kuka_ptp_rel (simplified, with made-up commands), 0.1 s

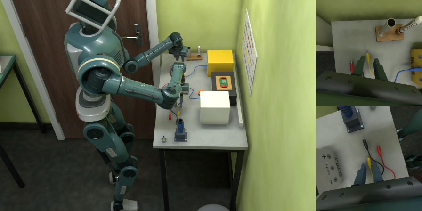R joints 64 9 -93 80 -114 100 -1, 407 -52 59, -9 -34 -94, -97 26 0, 18. L joints 21 -3 13 91 -23 -97 44, 489 350 60, 16 31 -94, 88 -47 -1, 27. Torso joints 477. Base. Camera 204 -1385 1376, 5 72 -70, 99 -13 -6

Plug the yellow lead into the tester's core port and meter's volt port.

R: PTP_REL {A1 -0.22, A2 -0.03, A3 -0.18, A4 -0.38, A5 -0.20, A6 -0.36, A7 -0.22}
L: PTP_REL {A1 -0.14, A2 -0.01, A3 0.05, A4 -0.38, A5 0.04, A6 0.49, A7 0.15}
